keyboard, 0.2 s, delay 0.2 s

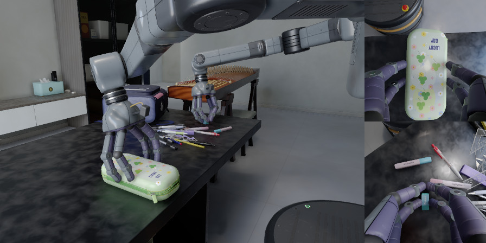R 119 317 1218, 14 95 -28, -90 0 -44, 0, tips 23 -6 175, 22 9 176, -22 17 176, -22 -17 176. L -116 300 652, 29 95 -13, -53 5 -85, 89, tips 22 57 176, 22 -52 176, -22 -54 176, -22 60 176. Camera 356, 0 26 97, 100 0 0

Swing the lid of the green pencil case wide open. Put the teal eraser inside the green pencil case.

R> a12 r13 s36 e2 L> a3 r6 s6 i8 l5 x15
